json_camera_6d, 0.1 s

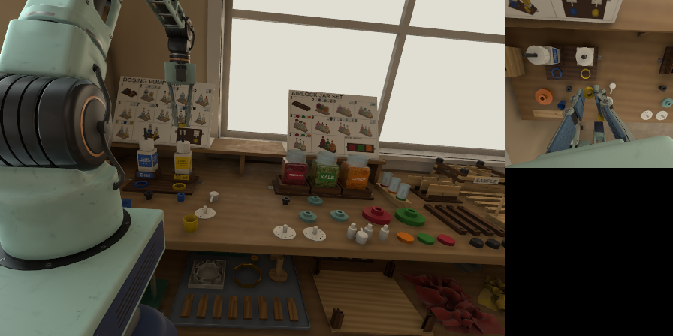R -244 -166 851, -7 94 34, 95 -5 32, 22. Base. Camera 1289, 8 -93 -35
{"arm": {"position": [-0.244, -0.166, 0.851], "rotation": [-0.316, -0.347, 0.883, 0.946, -0.046, 0.321], "gripper": 0.022}, "base": [0.000, 0.000, 0.000]}

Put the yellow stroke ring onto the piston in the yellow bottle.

{"arm": {"position": [-0.244, -0.167, 0.851], "rotation": [-0.316, -0.348, 0.883, 0.946, -0.045, 0.321], "gripper": 0.001}, "base": [0.000, 0.008, 0.000]}
